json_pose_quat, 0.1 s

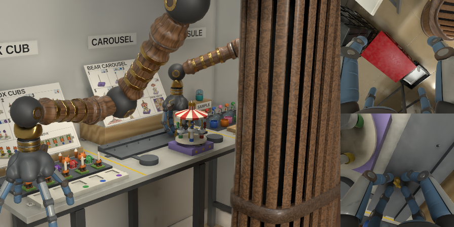R 716 -281 841, 1 0 -100, 97 -24 0, 36, tips 0 -27 179, 28 0 179, 0 28 179, -28 0 179. L 249 653 900, 0 0 -100, 0 -100 0, 195, tips 0 110 179, 110 0 179, 0 -110 179, -110 0 179. Base. Camera -886 1140 1487, 73 -63 -25, -65 -76 0
{"right": {"position": [0.716, -0.281, 0.841], "rotation": [0.001, 0.788, 0.615, 0.003], "gripper": 0.036, "thumb": [0.000, -0.027, 0.179], "index": [0.028, 0.000, 0.179], "middle": [0.000, 0.028, 0.179], "ring": [-0.028, 0.000, 0.179]}, "left": {"position": [0.249, 0.653, 0.900], "rotation": [0.001, -1.000, 0.000, 0.001], "gripper": 0.195, "thumb": [0.000, 0.110, 0.179], "index": [0.110, 0.000, 0.179], "middle": [0.000, -0.110, 0.179], "ring": [-0.110, 0.000, 0.179]}, "base": [0.000, 0.000, 0.000]}

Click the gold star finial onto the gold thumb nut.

{"right": {"gripper": 0.027, "thumb": [0.000, -0.022, 0.179], "index": [0.023, 0.000, 0.179], "middle": [0.000, 0.023, 0.179], "ring": [-0.023, 0.000, 0.179]}}
